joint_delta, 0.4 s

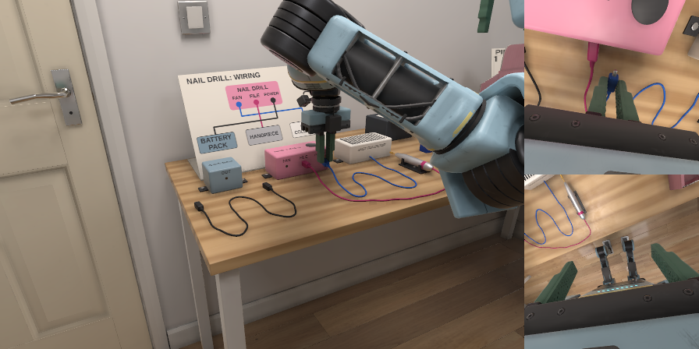R joints 170 12 -80 75 -52 115 -105, 430 -39 1129, 0 0 -100, 0 -100 0, 110. L joints -1 133 34 103 120 -71 43, 524 336 842, 0 0 -100, 14 -99 0, 14. Torso joints 227. Base. Camera -227 654 1132, 91 -18 -38, -22 -97 -5

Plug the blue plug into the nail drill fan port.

R500501500500500500500500 L537430464465477455435486 B500500500
